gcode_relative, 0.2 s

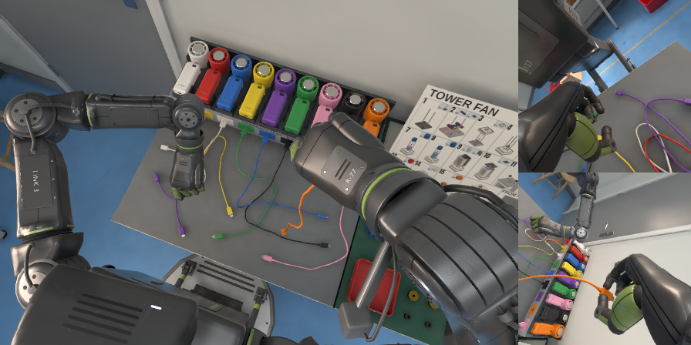R 345 -170 545, 52 -10 -85, 21 98 1, 2, tips 18 35 107, 18 58 108, 7 45 63, -10 43 56, -22 42 51. L 339 114 114, 1 -8 -100, 100 9 0, 11, tips 17 -28 106, 18 -65 107, 6 -43 73, -10 -40 66, -21 -39 59. Base. Camera 167 -133 951, 30 10 -95, 35 -94 1

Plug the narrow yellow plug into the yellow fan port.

T1 G91 G1 X-0.1 Y-0.3 Z0.0 A0.0 B0.0 C0.0 S0.6
T2 G91 G1 X-4.9 Y-26.7 Z-17.9 A-0.2 B-0.5 C-12.5 S9.7
T2 M100 (thumb) 0.0 -0.3 0.2
T2 M100 (index) 0.1 0.3 -0.5
T2 M100 (middle) 0.0 -1.0 1.0
